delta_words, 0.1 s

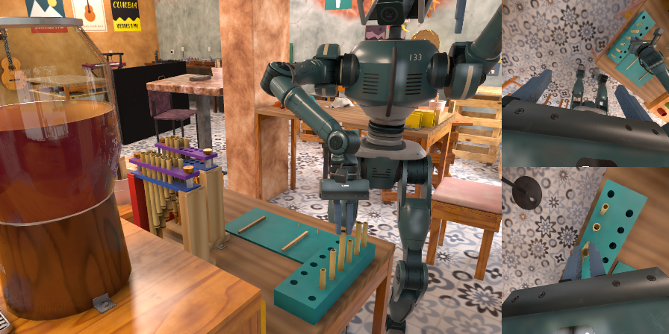R 213 455 803, -2 95 -32, -100 0 6, 13. L 494 3 823, 0 100 0, -96 0 29, 110. Base. Camera 615, -1 34 94, 100 2 0

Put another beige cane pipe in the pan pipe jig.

R up 19 close 3 B500500500
